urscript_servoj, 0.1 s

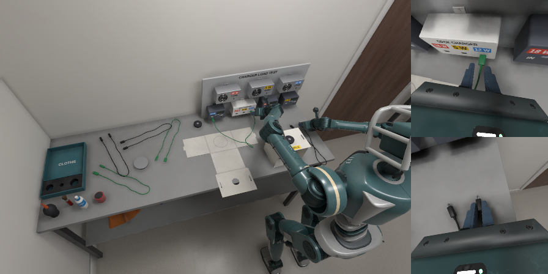R joints 66 36 -88 90 -148 57 68, 603 -154 16, 65 3 -76, 5 -100 0, 11. L joints 90 11 -120 56 -120 53 62, 711 150 76, 64 23 -73, 2 -96 -28, 23. Torso joints 377. Base. Camera -195 747 1139, 59 -18 -79, -25 -97 3
servoj([1.1494, 0.6206, -1.5437, 1.5692, -2.5828, 1.0014, 1.1941]) # right
rq_move(228) # right
servoj([1.5779, 0.1871, -2.0897, 0.9783, -2.0992, 0.9310, 1.0854]) # left
rq_move(202) # left
set_torso([0.377])
set_base([0.000, 0.000, 0.0000])

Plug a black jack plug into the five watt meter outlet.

servoj([1.1482, 0.6209, -1.5464, 1.5607, -2.5806, 1.0022, 1.1902]) # right
rq_move(255) # right
servoj([1.5769, 0.1850, -2.0891, 0.9742, -2.0975, 0.9309, 1.0824]) # left
set_base([0.000, 0.000, -0.0005])
